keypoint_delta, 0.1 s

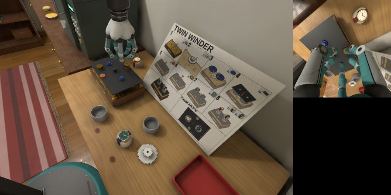R -85 362 548, 0 100 0, 65 0 -76, 40, tips 0 -28 147, 27 -8 146, 17 23 147, -16 23 147, -27 -8 146. Camera 505, 4 76 65, 100 -5 0

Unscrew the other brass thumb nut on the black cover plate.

R510501501521500517478500484t500499500i500499500m500500500r500500500l500499501
